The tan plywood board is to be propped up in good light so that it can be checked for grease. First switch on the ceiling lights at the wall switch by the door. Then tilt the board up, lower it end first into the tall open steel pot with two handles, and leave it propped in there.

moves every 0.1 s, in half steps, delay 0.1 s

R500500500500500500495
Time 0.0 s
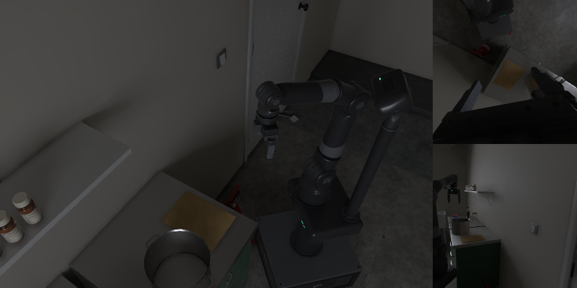C547 R537746472501600500520500402110e620725513

R498504518500502502500
R497512549501506508488
R494518581503510514500
R492522601504512516489
R490526614504512516500
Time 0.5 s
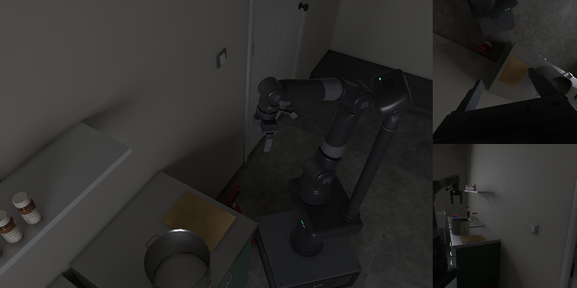C547 R536750487493600502514502401090e629727516

R492526617504512518493
R492526615506514517500
R492526615506514517492
R490526616504514518500
R492524617504512518493
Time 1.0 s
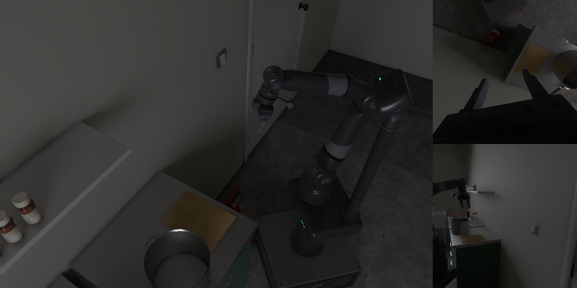C547 R534757516479598506502506400075e641731519

R490524618506514517500
R490526618506514519492
R490526618504514520500
R492524617504512518493
R492524615506512517500e511506507
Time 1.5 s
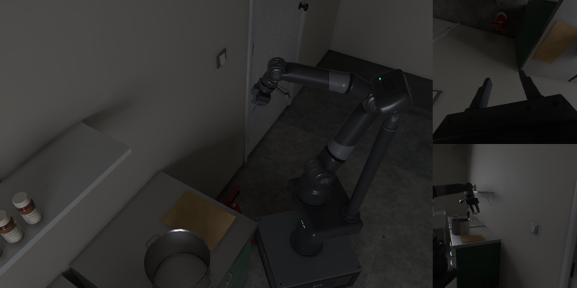C547 R532763543466593511490508401056e647733519

R492524617506514517492e507504507
R490524618504514518500
R490526618504514518493
R490524618506514517500
R492524617506514517493
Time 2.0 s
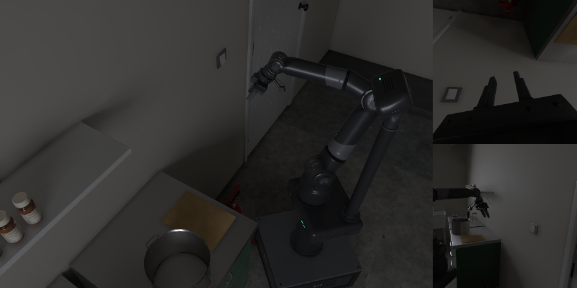C547 R530770573454587519477509403039e648733521

R492524619504514520500
R490524620504514520492e476494523
R490524618506514517500
R490524618506512517493
R492522617506512517500
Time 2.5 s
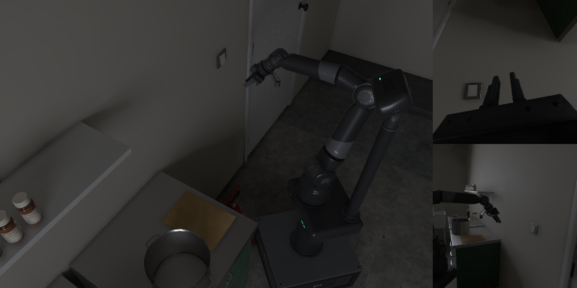C547 R527777606443577528464508407017e640731527

R492522619504514520493
R490522618504514520500e472506557
R490522618504514520500e481514570
R484522616506514517500e482520578
R476520615506514517491e477524585
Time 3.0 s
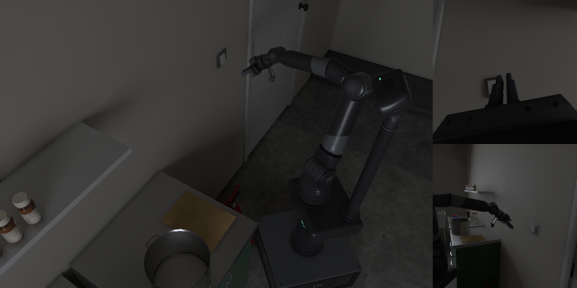C547 R525784635436567538452504412009e634733542

R459520609504512516500
R446518600504512516500
R438516581503510514500
R443510556503508510500
R459504530
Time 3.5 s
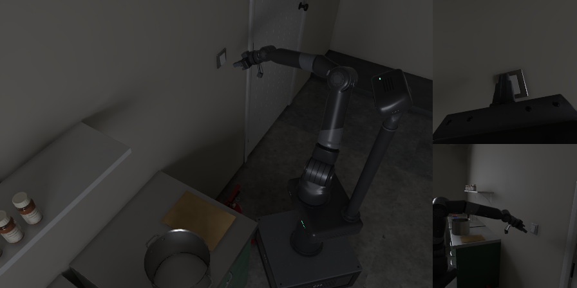C547 R514789657432559544445500416000e627739560

R479498510
hold
hold
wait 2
R498500500
R496500502
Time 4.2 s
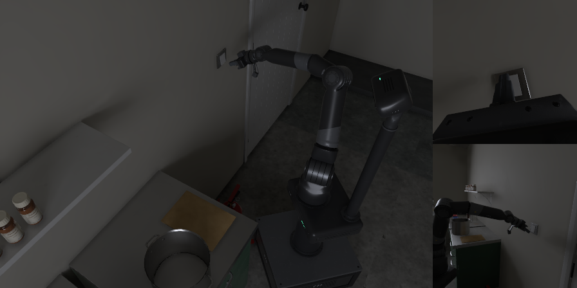C547 R510789659432558546444500417000e622741563

R492500503
R490500501
R490502501
R490502501
R490500501
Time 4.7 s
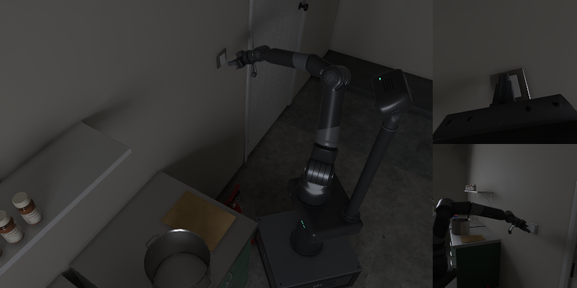C547 R508790660432558546444500417000e621741564

R490500501
R492502503
R490502503
R490500501
R490500503
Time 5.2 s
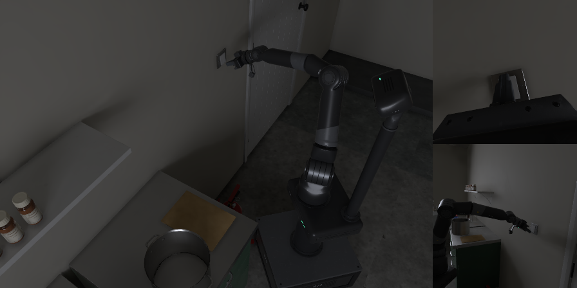C547 R505790660432558546444500417000e619742565

R490500505
R491500507
R491500507
R491500507
R490500505
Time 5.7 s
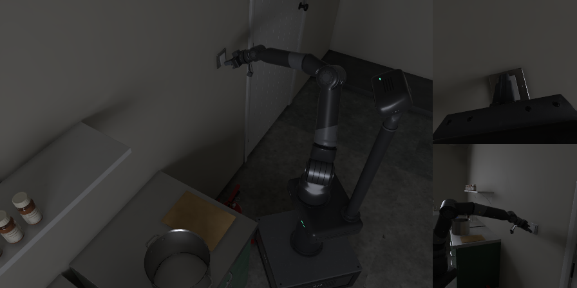C547 R503790662432558546444500417000e617742567

R490500505
R491500507
R489498507
R500500500
hold
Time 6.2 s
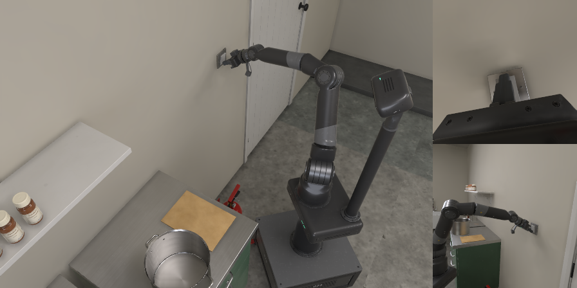C547 R501791663433558545444500417000e615743568

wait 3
R500498500
hold
R515496488
R537494470500500500510
R550494443502496498507
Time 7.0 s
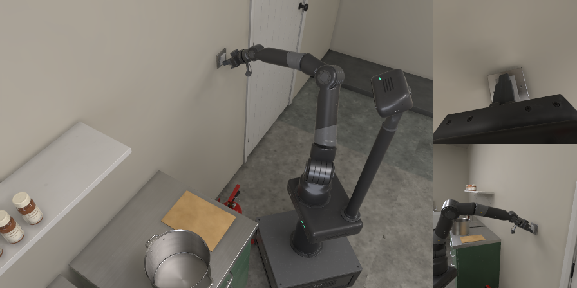C547 R503790661432558546444500417000e618741565

R546500417505490491510
R526508397507484487500
R500514387508482483516
R484520385508480481500
R476522384508478479519
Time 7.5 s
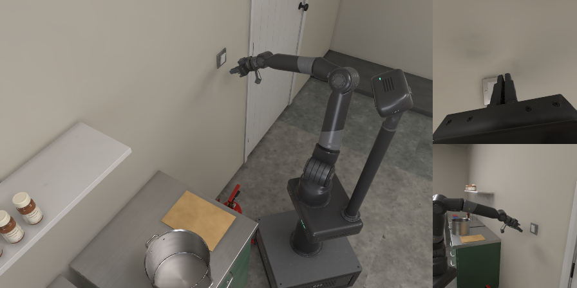C547 R511791641433561542452508413004e626735552

R476522388508476479500
R474522386508476481525
R474522386508478481500
R474522386508478481512
R474522388510478481500
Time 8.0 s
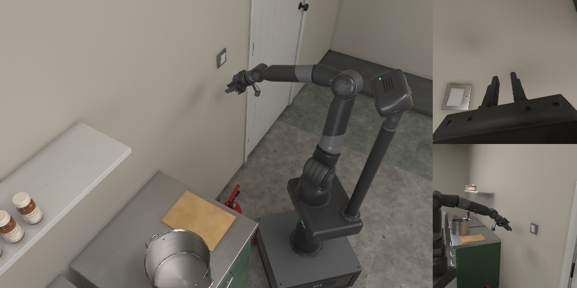C547 R504797609437570534474523406033e622729534

R477522390510478483505
R476524388510478483500
R476524388510478485504
R476524388513478487500
R477524390513478487503
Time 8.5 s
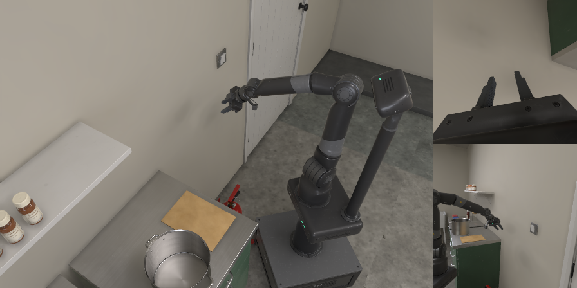C547 R499802583441575530495533406043e621727526

R477526390513478489500
R475526390513478491500
R475526390515478492500
R475526392515478492503
R475528390515478492500
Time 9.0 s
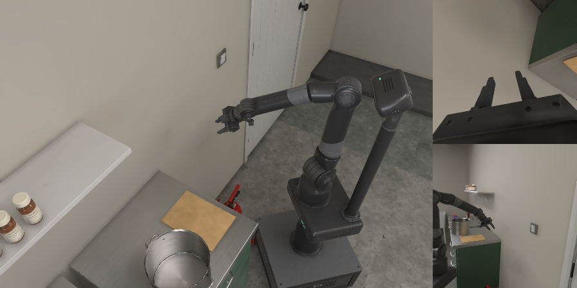C547 R493808555443577528516545412046e618726520

R475528392517478494500
R475528390518478496500
R475530392518478498500
R475530392518478498500
R475530392518478498500
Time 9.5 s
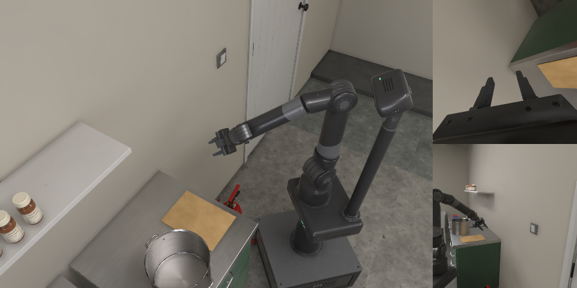C547 R486816525440574529536558427049e608725513

R475530392518476500500
R473530390518476500500
R473532390518476500500
R475532390520478500500
R475530392518478502500
